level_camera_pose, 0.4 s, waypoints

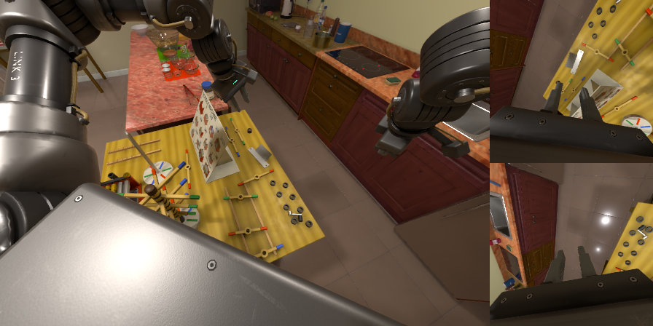R 394 338 302, 42 86 28, -60 49 -63, 26. L -11 331 490, 30 92 25, -69 39 -61, 34. Base. Head 22 54. Camera 758, 0 81 59, 100 0 0
R598584326542586528440549437026 L497583373530592525431539439034 B500500500 E500500

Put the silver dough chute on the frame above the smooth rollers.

R598584325 L497582373 B500500400
